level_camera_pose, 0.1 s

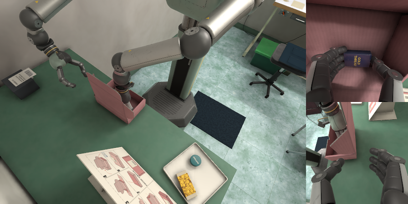R -317 633 525, 61 68 -41, -59 5 -80, 61, tips 0 -40 145, 23 38 146, 0 38 146, -23 39 146. L -116 773 455, -8 99 -10, 82 1 -58, 60, tips 0 40 145, 23 -32 146, 0 -37 146, -23 -37 146. Base. Camera 1577, 6 84 54, 100 -7 0
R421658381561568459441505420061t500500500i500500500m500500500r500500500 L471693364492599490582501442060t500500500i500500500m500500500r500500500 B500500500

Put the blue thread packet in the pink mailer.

Ri500499500 L471693364492599490582501442045t500490499i500503499m500506499r500506499
